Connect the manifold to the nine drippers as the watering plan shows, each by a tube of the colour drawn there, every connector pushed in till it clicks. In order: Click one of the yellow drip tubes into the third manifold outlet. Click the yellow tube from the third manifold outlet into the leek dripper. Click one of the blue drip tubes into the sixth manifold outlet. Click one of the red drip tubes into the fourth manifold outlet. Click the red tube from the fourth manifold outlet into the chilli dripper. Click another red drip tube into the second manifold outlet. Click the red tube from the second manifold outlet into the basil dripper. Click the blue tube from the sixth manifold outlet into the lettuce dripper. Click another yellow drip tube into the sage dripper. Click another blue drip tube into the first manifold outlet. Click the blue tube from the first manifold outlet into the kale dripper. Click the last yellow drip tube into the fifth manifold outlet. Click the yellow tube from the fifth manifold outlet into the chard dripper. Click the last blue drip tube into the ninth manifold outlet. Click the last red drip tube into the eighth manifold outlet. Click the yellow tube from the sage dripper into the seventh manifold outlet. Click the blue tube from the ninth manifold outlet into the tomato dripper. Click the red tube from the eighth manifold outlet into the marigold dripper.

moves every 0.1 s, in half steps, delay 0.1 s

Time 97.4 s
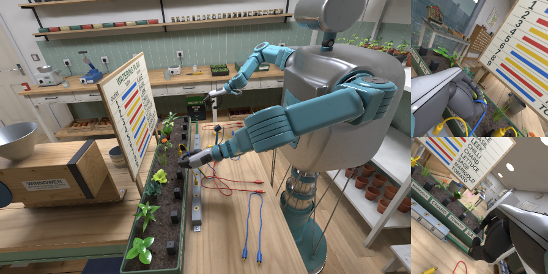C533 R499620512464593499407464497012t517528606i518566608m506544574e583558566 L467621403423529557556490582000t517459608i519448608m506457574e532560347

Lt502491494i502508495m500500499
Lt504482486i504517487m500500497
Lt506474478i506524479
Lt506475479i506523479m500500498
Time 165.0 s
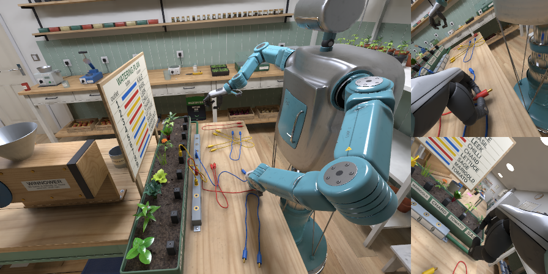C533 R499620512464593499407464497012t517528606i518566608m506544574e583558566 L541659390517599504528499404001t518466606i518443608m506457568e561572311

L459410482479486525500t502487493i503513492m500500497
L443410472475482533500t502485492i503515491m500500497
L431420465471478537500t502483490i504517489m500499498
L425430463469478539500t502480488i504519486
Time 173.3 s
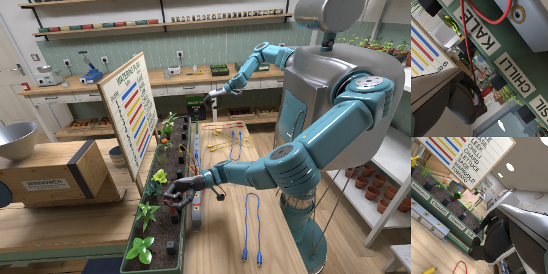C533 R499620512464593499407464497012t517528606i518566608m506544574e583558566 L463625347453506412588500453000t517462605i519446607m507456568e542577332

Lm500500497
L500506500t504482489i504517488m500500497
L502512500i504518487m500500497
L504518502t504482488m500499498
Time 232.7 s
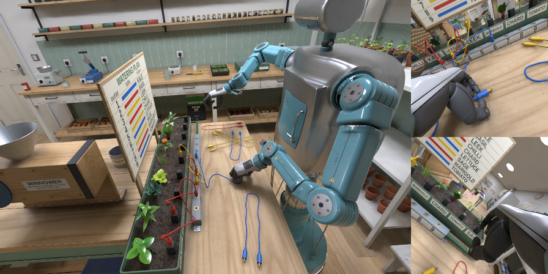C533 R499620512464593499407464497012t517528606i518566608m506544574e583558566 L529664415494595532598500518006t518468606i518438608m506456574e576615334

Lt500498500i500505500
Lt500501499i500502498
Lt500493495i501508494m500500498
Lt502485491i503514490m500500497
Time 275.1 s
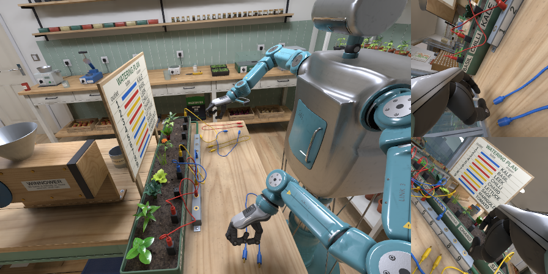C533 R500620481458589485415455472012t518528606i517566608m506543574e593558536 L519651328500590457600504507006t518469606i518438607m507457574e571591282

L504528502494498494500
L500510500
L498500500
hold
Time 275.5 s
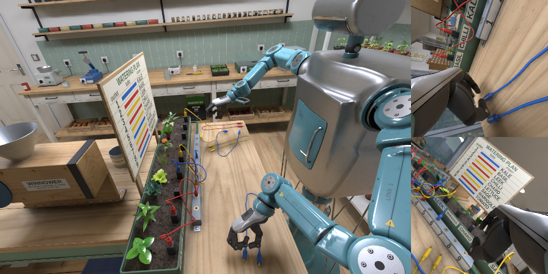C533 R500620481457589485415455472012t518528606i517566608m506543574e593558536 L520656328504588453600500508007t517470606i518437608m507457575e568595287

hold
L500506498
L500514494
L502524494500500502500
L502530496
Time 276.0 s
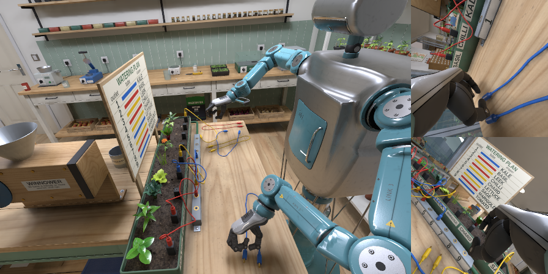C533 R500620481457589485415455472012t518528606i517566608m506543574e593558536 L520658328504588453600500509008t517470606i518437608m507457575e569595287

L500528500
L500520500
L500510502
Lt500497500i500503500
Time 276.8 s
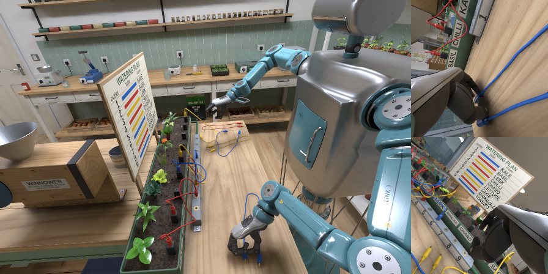C533 R500620481457589485415455472012t518528606i517566608m506543574e593558536 L519663328503588453600501508003t517466607i518440608m507457575e570597288

Lt502488493i503513493m500500497
Lt502483489i504517488m500500497
Lt501484491i503517489m500500497
Lt501483491i502518489m500500497
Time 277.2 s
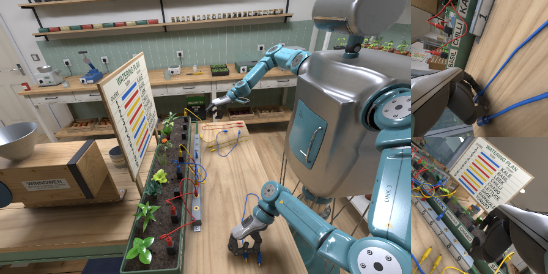C533 R501620481457589485415455472012t518528606i517566608m506543574e593558536 L520663327503588453600501508000t518464605i519441607m507457572e570597287

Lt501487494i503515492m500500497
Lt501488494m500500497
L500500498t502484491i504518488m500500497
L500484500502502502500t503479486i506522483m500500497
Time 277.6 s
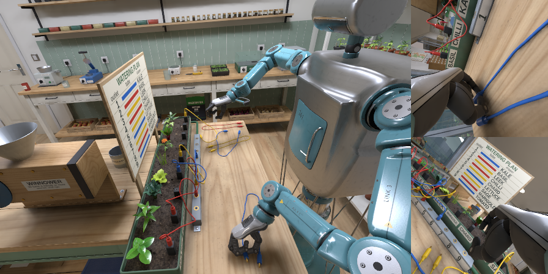C533 R500620481457589485415455472012t518528606i517566608m506543574e593558536 L520663328503588453600501508000t518464605i518441608m507457567e570597287

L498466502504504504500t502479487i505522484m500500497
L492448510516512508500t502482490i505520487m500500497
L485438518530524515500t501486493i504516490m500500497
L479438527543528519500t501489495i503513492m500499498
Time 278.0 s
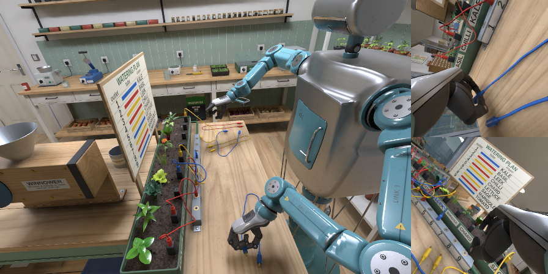C533 R500620481457589485415455472012t518528606i517566608m506543574e593558536 L518655329496592461600505502000t518464605i518442608m507457564e571594284

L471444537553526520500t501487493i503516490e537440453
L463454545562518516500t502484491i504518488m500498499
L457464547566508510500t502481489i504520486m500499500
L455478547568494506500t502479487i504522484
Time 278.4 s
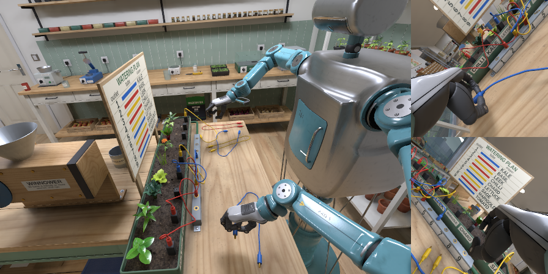C533 R500620481457589485415455472012t518528606i517566608m506543574e593558536 L511644339481598501598519491000t518464606i519442608m507455562e579583275

L455486547568482504500t503477485i505524482
L457494545564472504500
L459498543558462504500
L463502541554454506500e497568538
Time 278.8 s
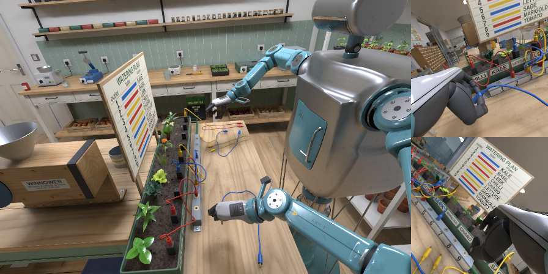C533 R500620481457589485415455472012t518528606i517566608m506543574e593558536 L501641350474587543596521516000t518464605i519442608m507455562e580586276

L465504539550450507500
L465506539546448509500
L467510537544444509500
L465512537540440511500e503592596
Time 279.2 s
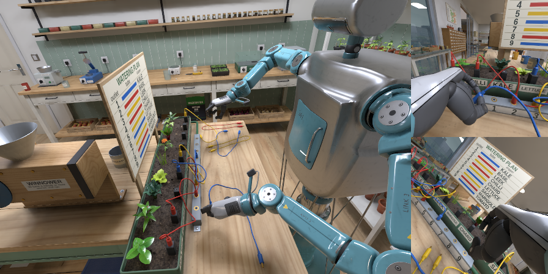C533 R500620481457589485415455472012t518528606i517566608m506543574e593558536 L493641359451566557582513556000t518464605i519442608m507455562e580602286

L463514537536440513500e497584612
L461514535530444515500e493570616
L463516529524450515500
L467516521516464510500
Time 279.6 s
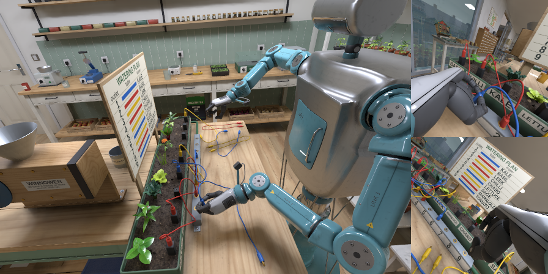C533 R500620481458589485415455472012t518528606i517566608m506543574e593559536 L484644366424547545551501586000t518464605i519442608m507455562e580620308

L470514513510480506500
L480508505504492502500t503480488i505521484
Lt503484491i504518487m500499499
Lt502488494i503515490m500499498
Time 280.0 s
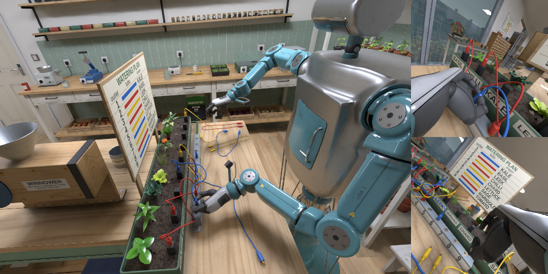C533 R500620481457589485415455472012t518528606i517566608m506543574e593558536 L478646368417541537539497592000t518464605i518442608m507455562e577624322

L500500500t502491496i503512492m500500499
Lt501491496m500501500
hold
hold
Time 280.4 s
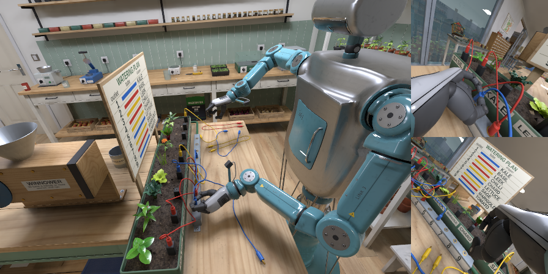C533 R500620481457589485415455472012t518528606i517566608m506543574e593559536 L478646368417541537539497592001t517464606i524443608m507455561e577624322

hold
hold
L500502502510500498500t504490495i497512492m500500501e510504504
L502504504522500497500e522512511
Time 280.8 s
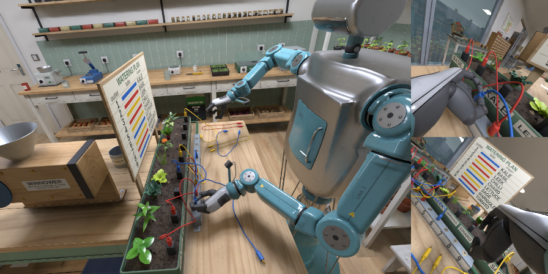C533 R500620481457589485415455472012t518528606i517566608m506543574e593559536 L478646368417541537539496592001t517464606i524443608m507455561e577624322

L504506504526500497500e530514517
L502506504524500499500i503511493e528514517
L500504502516500498500
hold
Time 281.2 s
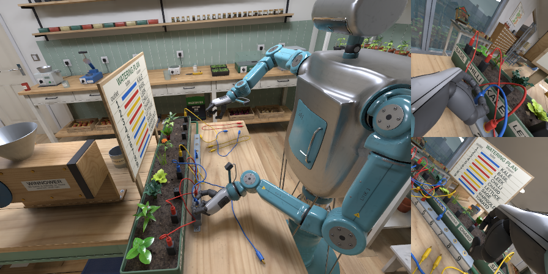C533 R501620481457589485415455472012t518528606i517566608m506543574e593558536 L479647369418536544539479590001t519465606i522443608m507455562e582627324

Li497512492
hold
hold
hold
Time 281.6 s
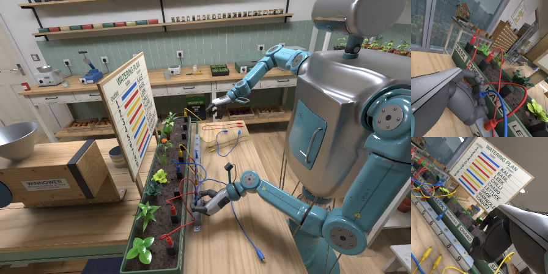C533 R500620481457589485415455472012t518528606i517566608m506543574e593559536 L479647369418535544539478590000t518465606i527444607m507455562e583627325

Lt504489495i494511492
hold
hold
Li500511493
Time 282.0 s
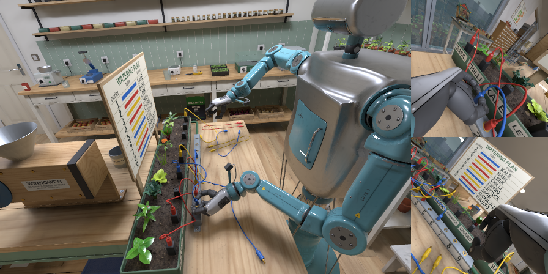C533 R500620481457589485415455472012t518528606i517566608m506543574e593559536 L479647369418535544539478590001t520465606i519443607m507455562e583627325

hold
hold
L498500498492504510500t501490496i502509495e514504508
L498500496485506520500t501492497i502508496e526508511
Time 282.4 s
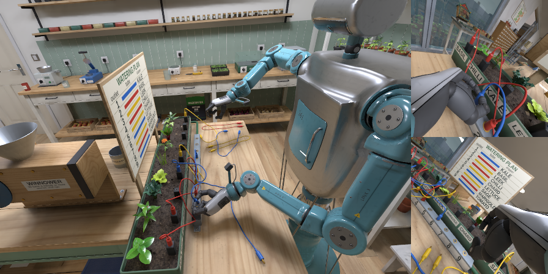C533 R500620481457589485415455472012t518528606i517566608m506543574e593559536 L478647369417535544539479590001t521465606i518443607m507455562e583627325

L498502494483508524500t500493497i501507496e528510511
L498500494483510526500i501506496e524508511
L498500494483510524500t500494498i501505497
L498500496485508522500t499495498
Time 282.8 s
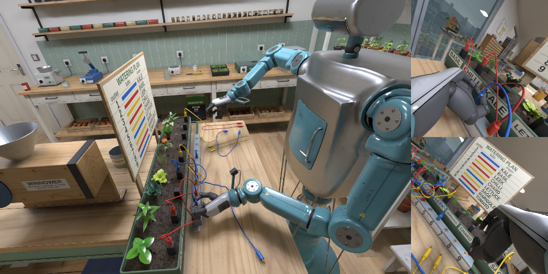C533 R500620481457589485415455472012t518528606i517566608m506543574e593559536 L478647368415526546547498588002t520466607i518442607m507455562e588629327

L498500496492504514500
hold
Li501505498
L500500500500500500500
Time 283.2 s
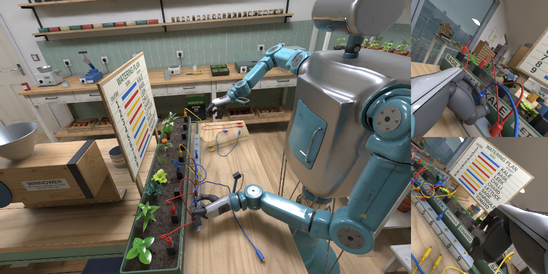C533 R500620481457589485415455472012t518528606i517566608m506543574e593558536 L478647367414522547549507587002t520466607i519442608m507455562e588628326

hold
hold
Lt500496498i500505497
hold
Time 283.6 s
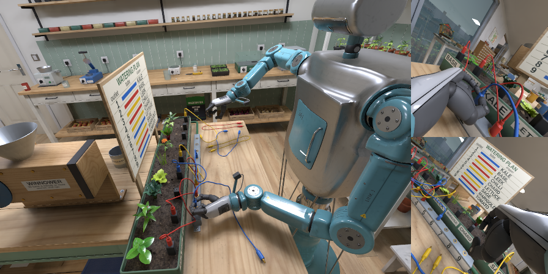C533 R500620481457589485415455472012t518528606i517566608m506543574e593559536 L478647367414522547549507587002t519466607i519442608m507455562e588628326

L502500500500506500500
L504502502500512500500i501504498
L504504502500510500500
L502504500
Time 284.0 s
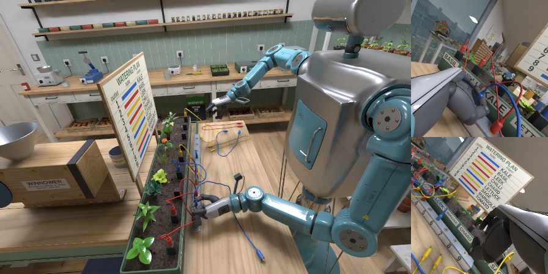C533 R500620481457589485415455472012t518528606i517566608m506543574e593559536 L478647368417522551554507584002t519466607i518442608m507455562e588628324

L502506500
L500510500
hold
hold
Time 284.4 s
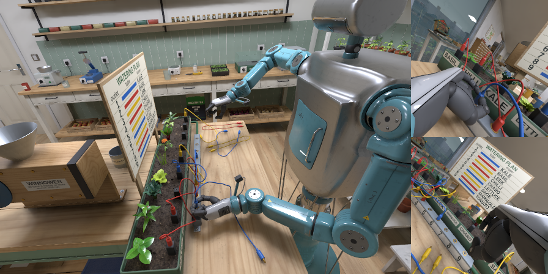C533 R501620481457589485415455472012t518528606i517566608m506543574e593558536 L478648368417521552555507584002t519466607i519442608m507455562e589628324

Lt500494498i501505497
Lt500493497i501506497
L500504500t500489495i501510495m500500501
L500512498t501483490i503515490m500501502
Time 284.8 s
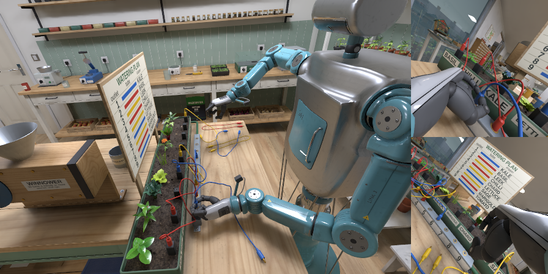C533 R501620481457589485415455472012t518528606i517566608m506543574e593558536 L478648368417522552555507584002t519466607i519442608m507455562e589628324

L502518498498500498500t502477486i505521485e506504508
L502520498m499500500e508504510
L504518500m500499499e506504506
Li505522484e504502502
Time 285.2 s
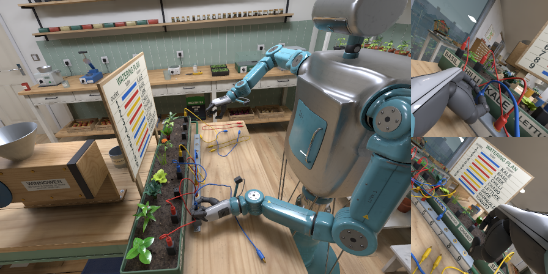C533 R501620481457589485415455472012t518528606i517566608m506543574e593559536 L478650368417522552554508584000t521464606i518442608m506455564e589628325

L504512500
L502506500
L502500500502500500500
hold
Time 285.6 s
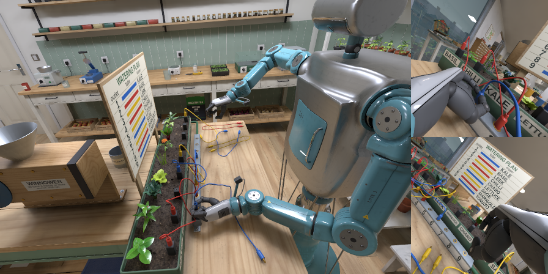C533 R500620481457589485415455472012t518528606i517566608m506543574e593559536 L478650368417522552555507584000t521464606i519442608m507455563e589629325

hold
Lt500482489i504519487
Lt500492496i502509495
Lt500501500i500501500
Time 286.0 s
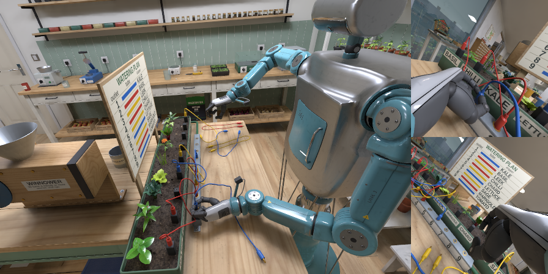C533 R500620481457589485415455472012t518528606i517566608m506543574e593559536 L478650368417522552554507584000t520464606i519442608m507455563e589629325

Lt500501500i500499500
Lt500502500i499498500
hold
hold
L500494500t500504501i500497499
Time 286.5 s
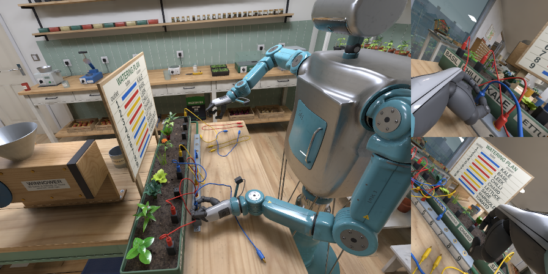C533 R500620481457589485415455472012t518528606i517566608m506543574e593559536 L479650368417522552555507584004t521466606i518439608m507455563e590629325

L500488500t500503501
L502484500t500501500i500497500m500500501
L504484500t499500499m500501505
L502488500t498501499m500502507
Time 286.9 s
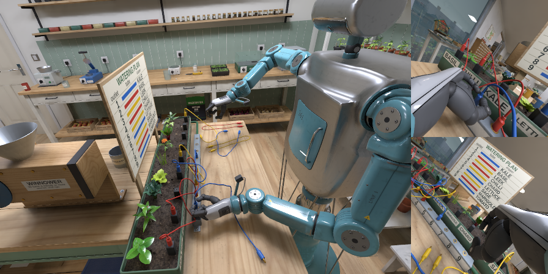C533 R500620481457589485415455472012t518528606i517566608m506543574e593559536 L479648368417522552554507584008t521469607i518436608m507455564e590629325

Lt498501500m500502508
Lt498501500m500500506
L500500500
Lt499498500i500502500m500500502
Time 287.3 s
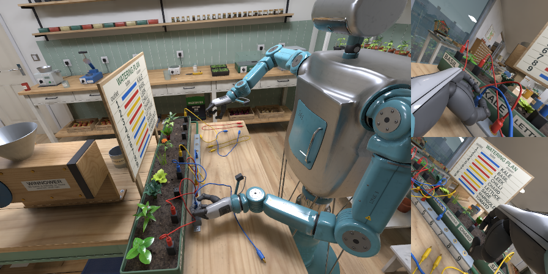C533 R500620481457589485415455472012t518528606i517566608m506543574e593559536 L479646368417522552554507584008t518470606i518436608m507457573e590629324

Lt500497499i500503499
L500502498t500499500i500501500
Lt500497500i500505500
hold
Lt500497500i501505500
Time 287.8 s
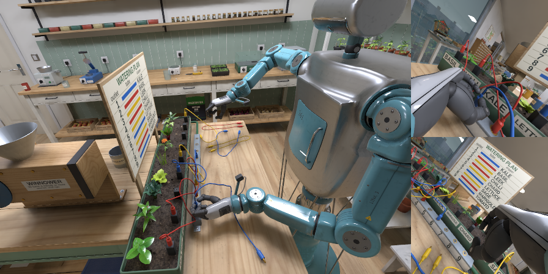C533 R500620481457589485415455472012t518528606i517566608m506543574e593559536 L479647367417522552554507584005t518468606i518438608m507457574e590629324

Lt500497500i501505500
Lt500500499i500502499
Lt501494496i501508495m500500498
Lt502487492i503513491m500500497
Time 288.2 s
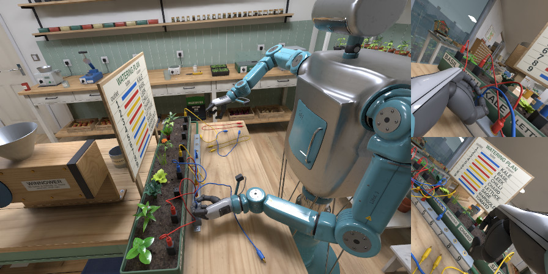C533 R501620481457589485415455472012t518528606i517566608m506543574e593559536 L479647367417522552554507584001t518466607i519442609m507457574e590629324

Lt501484491i503515490m500500497
Lt501485492i503514492m500500497
Lt501484491i503514491m500500497
Li503515491m500500497
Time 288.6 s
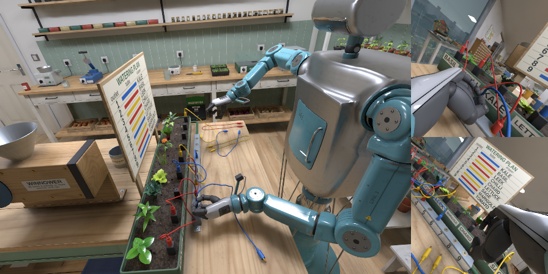C533 R500620481457589485415455472012t518528606i517566608m506543574e593559536 L479646367417521552554507584000t519463605i519446607m507457570e590629324

Lt501484490m500500497
Lt501482489i503517489m500500497
L502510500t502478486i505520486m500500497
L502516500t502478485i505521485m500500497
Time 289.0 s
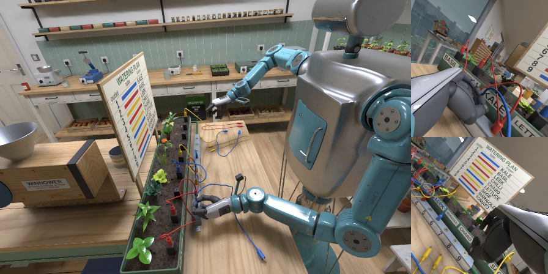C533 R501620481457589485415455472012t518528606i517566608m506543574e593559536 L479646367417521552554507584000t519463606i519446607m507457566e590629324

L502522500t502477484m500499498
L502528500i505521484
L502532500e508504512
L504536500e515508522
